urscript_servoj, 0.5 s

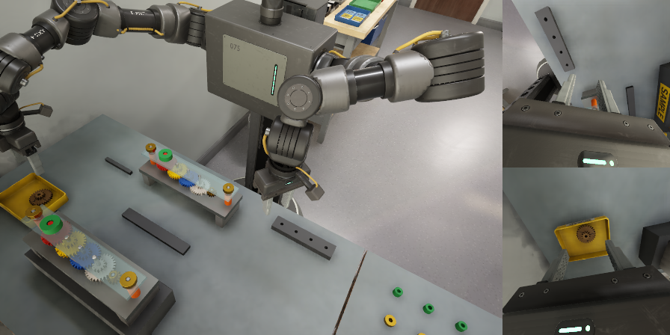R joints 110 19 -127 49 -76 32 -62, 683 -335 135, 7 -1 -100, -2 100 -1, 69. L joints 136 36 -128 119 -66 28 -133, 459 279 183, 0 0 -100, 86 -51 0, 40. Torso joints 678. Base. Camera 880 427 774, -60 -32 -73, -53 84 7
servoj([1.9278, 0.3274, -2.2191, 0.8614, -1.3298, 0.5563, -1.0850]) # right
rq_move(95) # right
servoj([2.3732, 0.6204, -2.2288, 2.0826, -1.1438, 0.4830, -2.3273]) # left
rq_move(163) # left
set_torso([0.678])
set_base([0.000, 0.000, 0.0000])

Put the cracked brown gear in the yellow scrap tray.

servoj([2.0907, 0.3336, -2.3403, 1.0149, -1.3466, 0.7126, -1.0287]) # right
servoj([2.3675, 0.6192, -2.2295, 2.0834, -1.1409, 0.4767, -2.3249]) # left
set_torso([0.680])
set_base([0.000, 0.000, -0.0003])
